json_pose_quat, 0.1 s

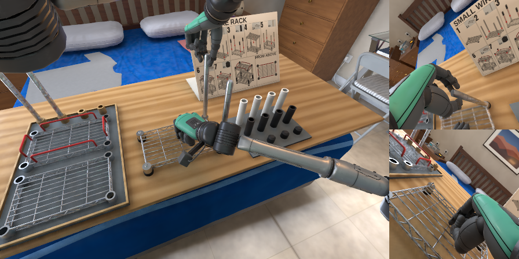R 524 99 233, 28 28 -92, 64 66 40, 0, tips 21 44 80, 17 51 125, 6 44 74, -10 40 66, -22 38 60. L 639 26 446, -1 0 -100, -80 -60 1, 19, tips 15 -30 124, 23 -64 125, 6 -65 125, -10 -40 66, -21 -39 60. Base. Head 6 39. Camera 141 7 685, 68 8 -73, 10 -100 -1
{"right": {"position": [0.524, 0.099, 0.233], "rotation": [0.079, 0.368, 0.907, 0.187], "gripper": 0.000, "thumb": [0.021, 0.044, 0.080], "index": [0.017, 0.051, 0.125], "middle": [0.006, 0.044, 0.074], "ring": [-0.010, 0.040, 0.066], "little": [-0.022, 0.038, 0.060]}, "left": {"position": [0.639, 0.026, 0.446], "rotation": [0.002, 0.894, -0.449, -0.003], "gripper": 0.019, "thumb": [0.015, -0.030, 0.124], "index": [0.023, -0.064, 0.125], "middle": [0.006, -0.065, 0.125], "ring": [-0.010, -0.040, 0.066], "little": [-0.021, -0.039, 0.060]}, "base": [0.000, 0.000, 0.000], "head": [0.099, 0.684]}

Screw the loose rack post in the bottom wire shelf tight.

{"right": {"position": [0.524, 0.097, 0.217], "rotation": [0.075, 0.371, 0.909, 0.173], "thumb": [0.021, 0.044, 0.081], "index": [0.017, 0.050, 0.124], "middle": [0.006, 0.044, 0.075]}, "left": {"position": [0.640, 0.026, 0.444], "rotation": [0.002, 0.909, -0.418, -0.008], "gripper": 0.008, "thumb": [0.016, -0.039, 0.122], "index": [0.023, -0.060, 0.124], "middle": [0.006, -0.060, 0.123], "ring": [-0.010, -0.040, 0.063], "little": [-0.021, -0.039, 0.058]}}
